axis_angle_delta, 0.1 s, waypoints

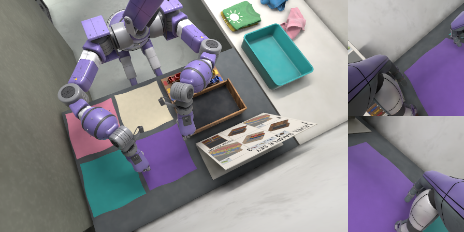R 713 -234 38, 1 0 -100, 99 12 1, 28, tips 15 17 125, 15 76 126, 6 44 74, -10 40 66. L 671 -18 125, -1 0 -100, -99 16 1, 27, tips 15 -18 124, 15 -76 125, 7 -44 75, -10 -40 66. Base. Camera 818 -165 933, -27 17 -95, 43 90 4

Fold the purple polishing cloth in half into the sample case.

right position: 0.0 0.0 -1.0; rotation: 0.14 0.91 0.38 0.4; gripper: 2.7; thumb: 0.0 0.0 0.0; middle: 0.0 -0.1 0.0
left position: 4.4 -2.0 -5.4; rotation: -1.00 -0.08 0.05 0.9; gripper: 2.7; thumb: 0.0 0.0 0.0; index: 0.0 0.0 0.0; middle: 0.0 0.0 0.0; ring: 0.0 0.0 0.1
base: 0.1 -0.1 0.0
